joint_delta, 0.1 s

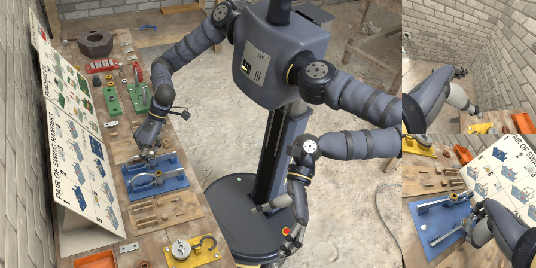R joints 42 26 -57 113 27 -83 41, 501 -39 61, 0 -1 -100, 92 39 0, 6, tips 18 32 107, 18 61 108, 7 45 63, -10 41 56, -22 41 51. L joints 70 105 -75 136 35 -69 156, 447 483 247, 78 -13 -61, -4 -99 15, 96, tips 15 12 123, 21 -106 124, 4 -106 125, -13 -107 122, -28 -104 102. Torso joints 738. Base. Camera 864 797 1025, -41 -60 -69, -84 54 3

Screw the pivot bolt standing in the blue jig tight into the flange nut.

R529544495467659614285505t500495502i500503500m500500500r500500500l500499500 L500500500500500499500500 B500500500
